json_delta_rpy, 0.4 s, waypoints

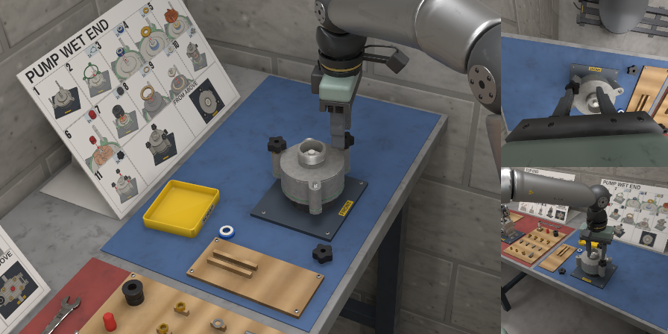R 466 -276 1005, 0 1 -100, -22 97 1, 44. Camera 71 607 1714, 43 -65 -62, -87 -49 -8

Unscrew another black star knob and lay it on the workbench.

{"arm": {"position": {"x": 5.2, "y": -26.3, "z": -6.0}, "rotation": {"roll": -0.5, "pitch": 0.0, "yaw": -14.1}}}
